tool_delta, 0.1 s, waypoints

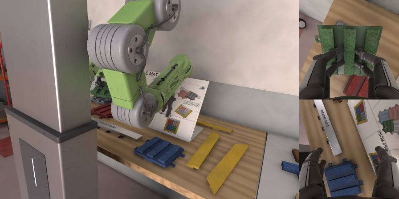R 38 326 809, -36 90 27, 79 13 60, 126, tips 18 -74 147, 18 74 147, -18 74 147, -18 -74 147. L -274 330 1239, 0 92 38, 99 6 -16, 24, tips 18 20 146, 18 -19 146, -18 -19 146, -18 21 146. Base. Camera 1227, 2 31 95, 100 -6 0

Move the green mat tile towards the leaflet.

R500500500500500500500 L521572504496484519485t500489496i500515494m500516494r500484495 B501500500
